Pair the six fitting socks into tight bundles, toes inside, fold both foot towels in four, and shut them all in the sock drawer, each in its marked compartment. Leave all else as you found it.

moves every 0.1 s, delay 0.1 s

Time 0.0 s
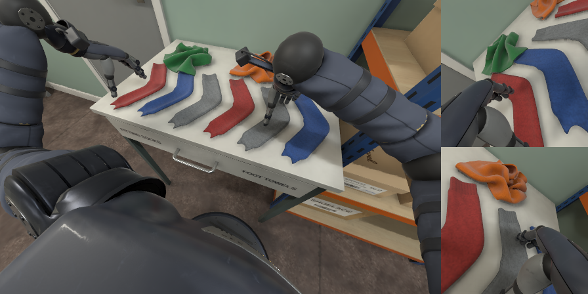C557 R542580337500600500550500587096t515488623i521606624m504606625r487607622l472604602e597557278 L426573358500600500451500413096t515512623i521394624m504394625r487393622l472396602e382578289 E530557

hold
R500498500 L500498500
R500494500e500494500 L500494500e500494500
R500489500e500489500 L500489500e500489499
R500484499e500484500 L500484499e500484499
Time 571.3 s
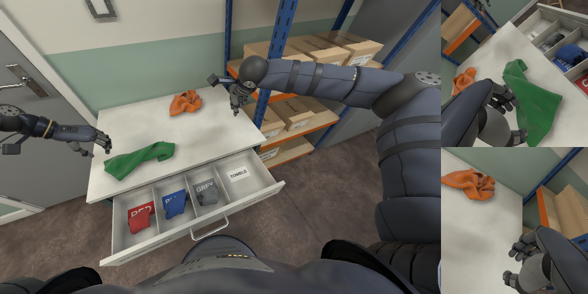C552 R515594370500600500490500599024t515527624i521566625m504567625r487567621l472568610e594544315 L386614331500600500411500454039t515480624i521426625m504427625r488426622l472424609e364549246 E495552

L501500502500487500500
L501500501500487500500
L501499501500488500500
L501499501501490500500
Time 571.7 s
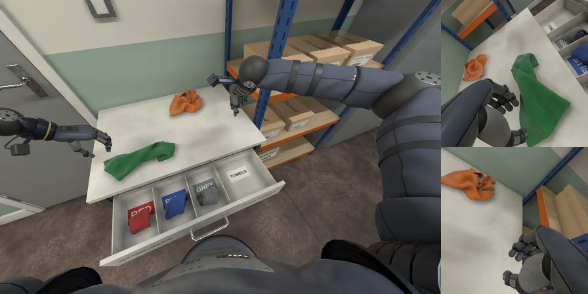C552 R515594370500600500490500599024t515527624i521566625m504567625r487567621l472568610e594544315 L386614332500600500422500437039t515480624i521426625m504427625r488426622l472424609e364549242 E495552

L501499501501494500500
L500500501500498500500
hold
hold
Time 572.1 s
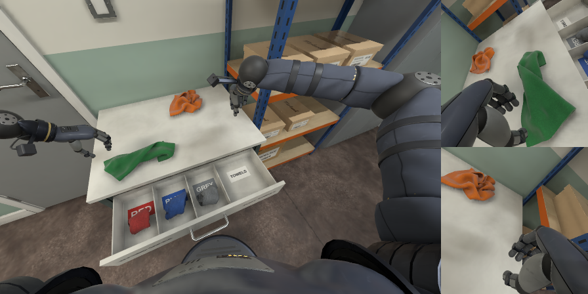C552 R515594370500600500490500599024t515527624i521566625m504567625r487567621l472568610e594544315 L386614332500600500427500432038t515480624i521426625m504427625r488426622l472424609e364550241 E495552

hold
L501500500 B500500501
R498500500 L502500500 B501500503
R496500500500499500500 L503500501500501500500 B501500506
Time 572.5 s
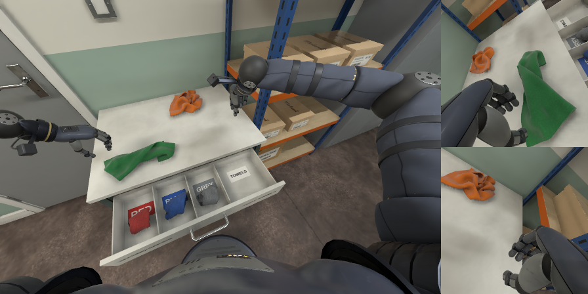C552 R515594370500600500490500599024t515527624i521566625m504567625r487567621l472568610e593544315 L387614333500600500427500432038t515480624i521426625m504427625r488426622l472424609e363550242 E495552

R495500501 L503500502 B501500508
R495500500500499500500 L504500502500501500500 B502500510
R495500500 L506499503500502500500 B502500512
R495500501500499500500 L508500505500502500500 B502500513
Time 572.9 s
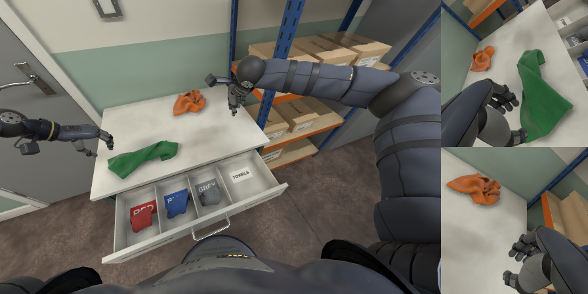C552 R513594370500600500488500599024t515527624i521566625m504567625r487567621l472568610e592544316 L389614334500600500425500433039t515480624i521426625m504427625r488426622l472424609e364549243 E495552

R496500501 L510500507500502500500 B503500516
R496500500500499500500 L512500507500503500500e502495510 B504500518
R496500500 L513500508500503500500e503493513 B504500518
R497500500 L515500509500503500500e503496513 B503500519
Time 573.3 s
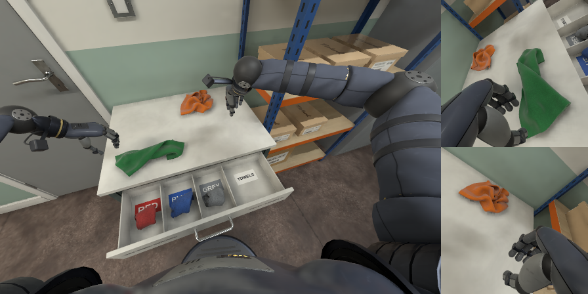C552 R511595370500600500487500599024t515527624i521566625m504567625r487567621l472568610e591545317 L394615337500600500423500437038t515480624i521426625m504427625r488426622l472424609e365548248 E495552

R498500500 L517499510500504500500e504498516 B503500521
R497499500500499500500 L517500509500504500500 B504500522
R496499500 L517500510500504500500 B505500523
R497500500 L519500511500504500500 B505500523
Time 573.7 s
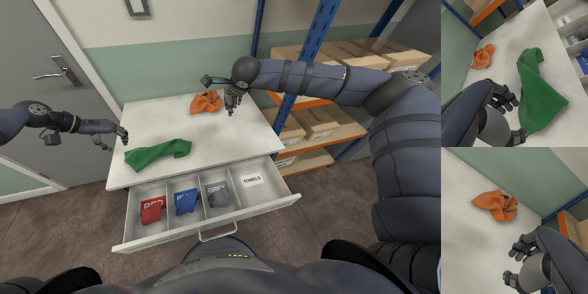C552 R510594370500600500486500599024t515527624i521566625m504567625r487567621l472568610e589545317 L401614341500600500419500441038t515480624i521426625m504427625r488426622l472424609e366547255 E495552

L520500511500504500500 B504500523
L521499511501505500500 B504500523
L522499510501505500500 B504500523
L521500510500504500500 B504500523
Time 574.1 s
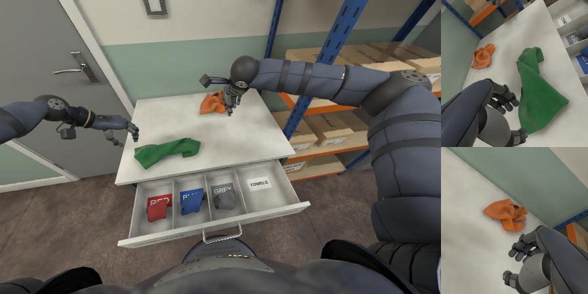C552 R509594370500600500486500599024t515527624i521566625m504567625r487567621l472568610e589545317 L410614346500600500415500447038t515480624i521426625m504427625r488426622l472424609e369546262 E495552

L520500510500504500500e508496517 B504500522
L520500509500505500500e509495518 B504500521
R502500500 L521500509500505500500 B503500520
R503500499 L520500508500504500500 B503500519
